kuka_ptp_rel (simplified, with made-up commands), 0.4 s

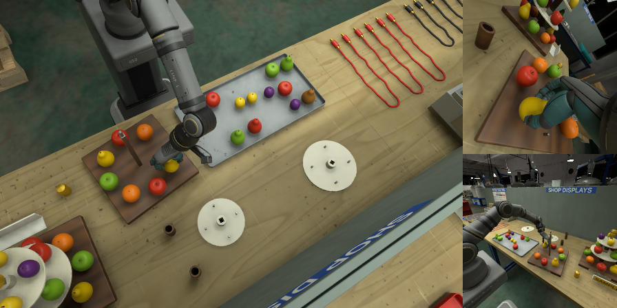R joints -5 55 -8 69 -29 69 113, 554 -98 68, -5 4 -100, -18 -98 -3, 36, tips 14 13 105, 18 62 105, 3 62 105. Torso joints 580. Base. Camera 890 -145 909, -30 24 -92, 51 86 6

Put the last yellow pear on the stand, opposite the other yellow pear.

PTP_REL {A1 0.00, A2 0.68, A3 -0.09, A4 -0.05, A5 0.02, A6 -0.57, A7 0.29}
GRIP(22.0)
